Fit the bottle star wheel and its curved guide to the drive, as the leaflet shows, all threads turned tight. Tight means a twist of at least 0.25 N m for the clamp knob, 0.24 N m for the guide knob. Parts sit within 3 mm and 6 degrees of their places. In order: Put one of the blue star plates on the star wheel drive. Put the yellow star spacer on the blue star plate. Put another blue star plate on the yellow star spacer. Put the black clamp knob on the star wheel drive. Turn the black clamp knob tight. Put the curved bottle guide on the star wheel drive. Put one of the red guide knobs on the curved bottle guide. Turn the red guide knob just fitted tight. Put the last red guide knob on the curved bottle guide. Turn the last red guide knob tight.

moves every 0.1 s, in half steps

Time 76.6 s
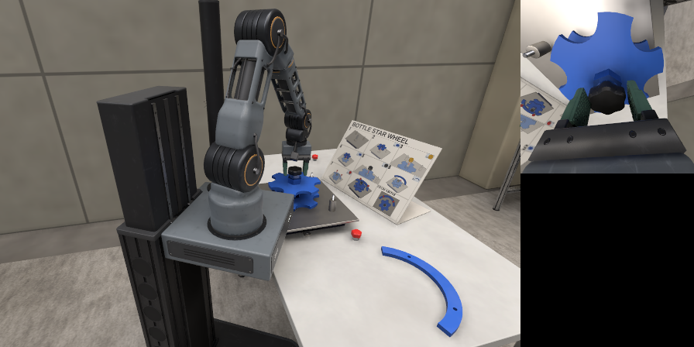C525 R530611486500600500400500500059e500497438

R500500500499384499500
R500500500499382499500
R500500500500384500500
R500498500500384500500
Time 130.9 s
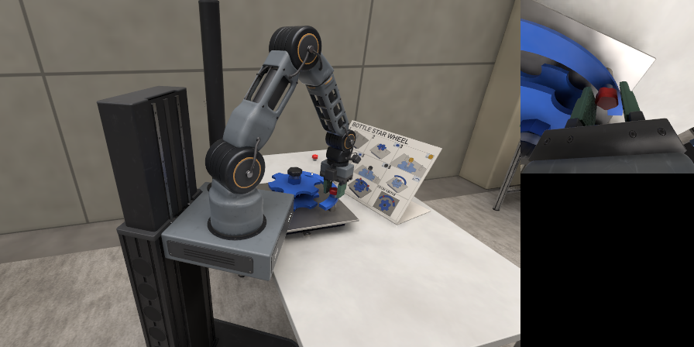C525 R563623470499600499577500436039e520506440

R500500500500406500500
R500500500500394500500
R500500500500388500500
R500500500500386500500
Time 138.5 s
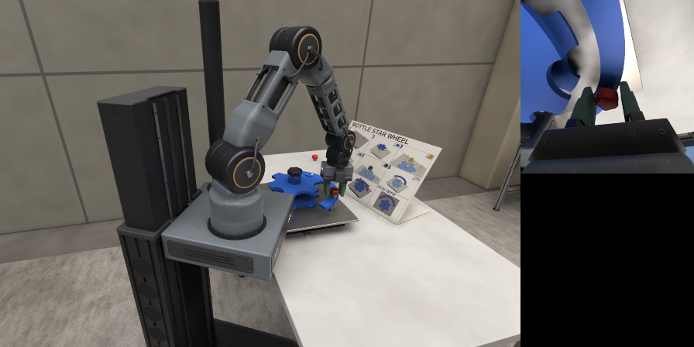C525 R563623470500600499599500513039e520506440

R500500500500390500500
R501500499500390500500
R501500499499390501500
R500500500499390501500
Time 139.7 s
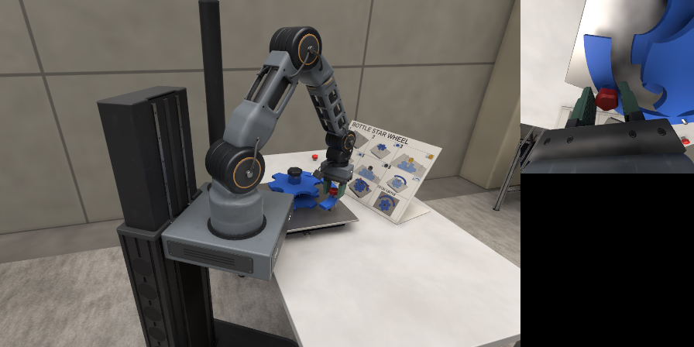C525 R563623470499600499416500555039e520506440

R500500500500404500500
R500500500500420500484
R500500500500454500500
R500500500500484500500
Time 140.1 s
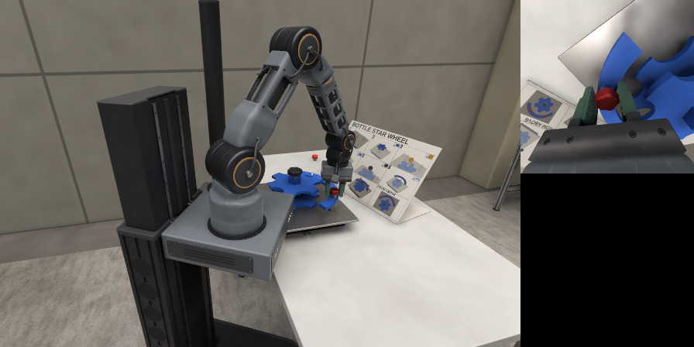C525 R563623470500600499401500511031e520506440

hold
hold
hold
hold
R500498500500500500490
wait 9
R500496500500530500500
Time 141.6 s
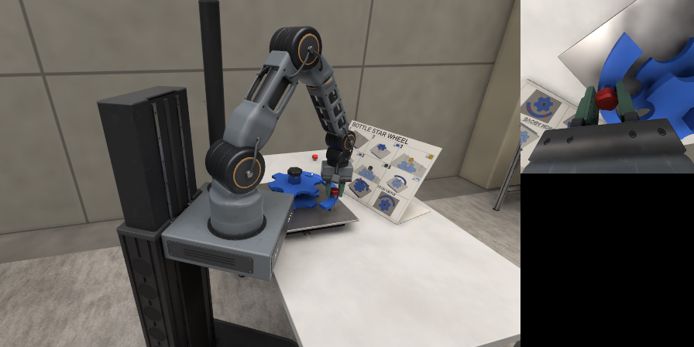C525 R563623470500600499401500513030e520506440

R500498500500564500500
R500498500500586500500
R500498500500598500500
R500498500500604500500
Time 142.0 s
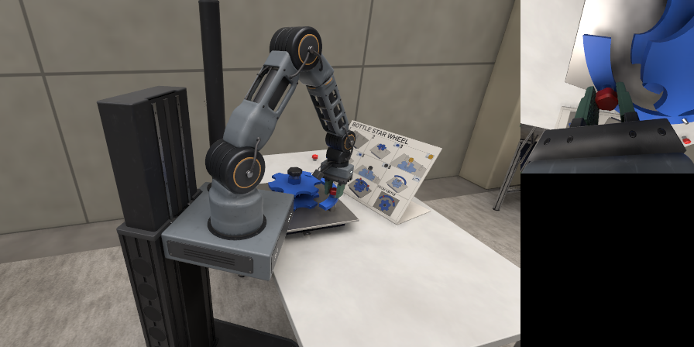C525 R563623470499600499423500563030e520506440

R500498500500606500500
R500498500500606500500
R500498500500606500500
R500498500500606500500
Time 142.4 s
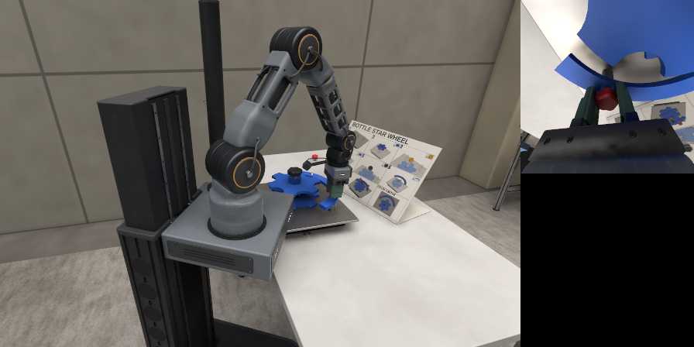C525 R563623470499600499490501599030e520506440

R500498500500604500500
R500498500500600500500
R500498500500596500500
R500498500500590500500
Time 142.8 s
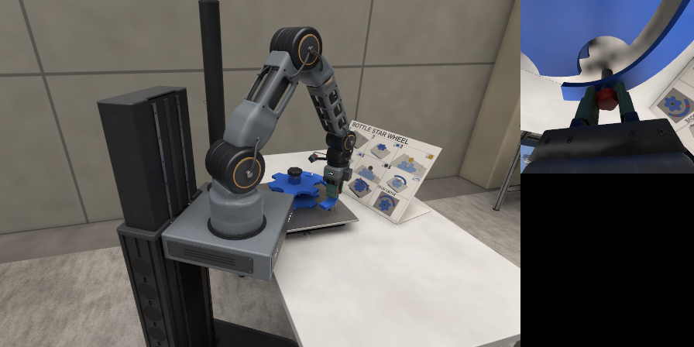C525 R563623470499600499566501575030e521506440

R500498500499584499500
R500498500499580499500
R500498500500578500500
R500498500500570500500
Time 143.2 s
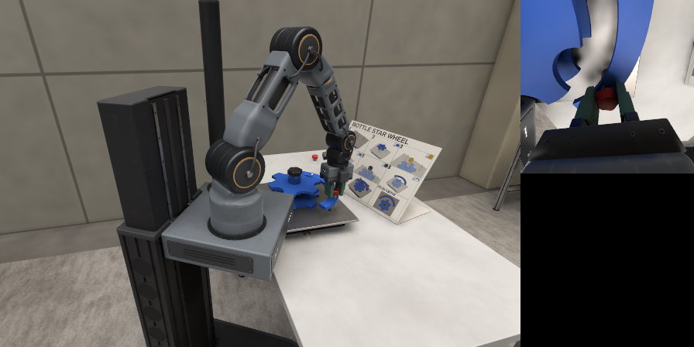C525 R563623470499600499594501533030e521506440

R501498499500558500500
R500498500500536500490
R500498500500516500500
R500498500
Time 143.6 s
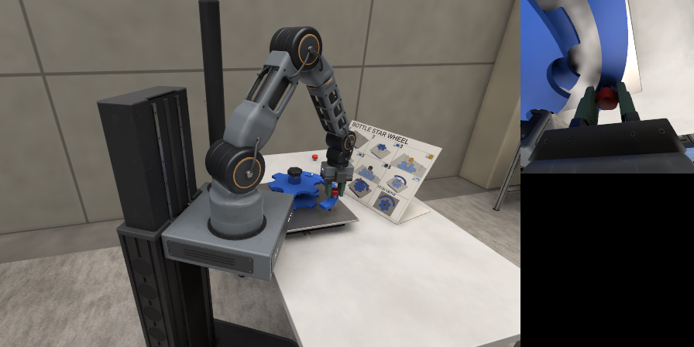C525 R563623470499600499600501507031e520506440

hold
hold
hold
R500498500500502500510
R500498500500502500508
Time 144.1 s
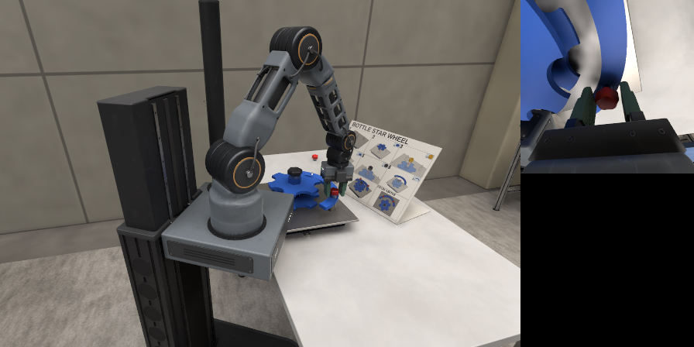C525 R563623470499600499600501507040e520506440

hold
hold
hold
hold
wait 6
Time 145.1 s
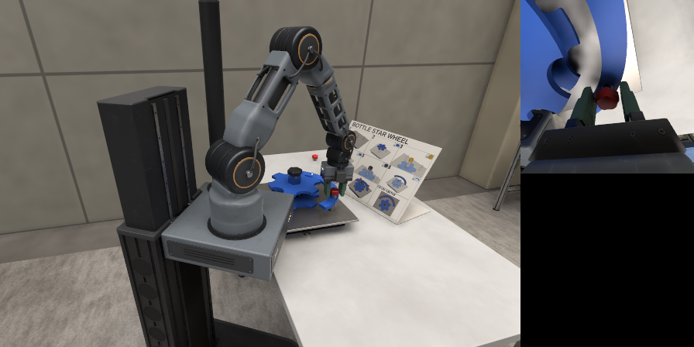C525 R563623470499600499600501506039e520506440

R499484499
R500464500501500499500
R501442501508500489500
R504426501516500479500
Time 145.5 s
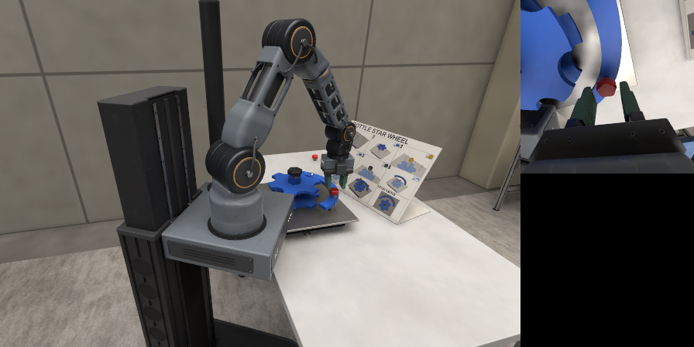C525 R563614470505600503600495506039e516502437

R506416503524500465500
R508414506531500458500
R508414506534500455500
R508414506532502456500
